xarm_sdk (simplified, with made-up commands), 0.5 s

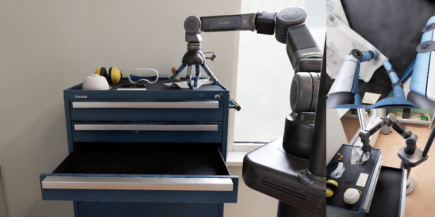R 537 -86 312, 0 -1 -100, -31 95 0, 25, tips 0 -21 146, 112 0 131, 0 21 146, -115 0 129. Camera -220 805 476, 71 -67 -23, -68 -73 0
arm.set_servo_cartesian([536.5, -85.8, 311.7, -179.8, -0.2, -162.2])
arm.set_gripper_position(143)
arm.move_thumb(0.0, -20.5, 146.5)
arm.move_index(112.5, 0.0, 131.1)
arm.move_middle(-0.3, 20.7, 146.3)
arm.move_ring(-114.8, 0.0, 129.1)

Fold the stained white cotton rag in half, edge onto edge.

arm.set_servo_cartesian([536.6, -85.7, 308.6, -179.8, -0.2, -162.1])
arm.set_gripper_position(29)
arm.move_thumb(0.0, -10.3, 141.4)
arm.move_index(110.4, 0.0, 133.2)
arm.move_middle(-0.3, 6.5, 139.2)
arm.move_ring(-109.8, 0.0, 133.1)
